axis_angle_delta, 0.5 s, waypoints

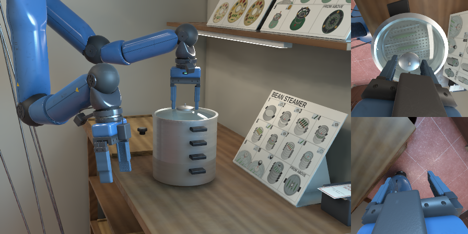R 251 -515 171, 9 -15 -98, -60 -80 7, 94. L 553 -154 245, 0 0 -100, 93 -37 0, 64. Base. Camera 39 -1585 559, 31 92 -23, 95 -32 1

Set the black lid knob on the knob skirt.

right position: 0.0 0.0 0.0
left position: 0.1 2.5 2.7; rotation: -0.52 -0.79 0.31 4.8
base: 0.0 0.0 0.0
